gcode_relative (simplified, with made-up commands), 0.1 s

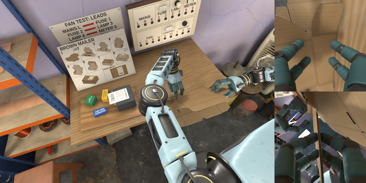R 381 -176 859, 15 96 -23, -67 -7 -74, 0, tips 19 -9 128, 19 4 127, -19 5 126, -19 -7 128. L 483 0 852, -37 -3 -93, 92 -16 -36, 48, tips 19 26 131, 19 -38 133, -19 -27 132, -19 25 131. Base. Camera 110 311 1559, 56 -13 -82, -40 -91 -12

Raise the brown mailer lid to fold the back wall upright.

T1 G91 G1 X0.1 Y0.5 Z0.6
T2 G91 G1 X3.1 Y20.5 Z2.8 A-1.2 B-1.5 C0.2 S41.1
T2 M100 (index) 0.0 1.5 0.0
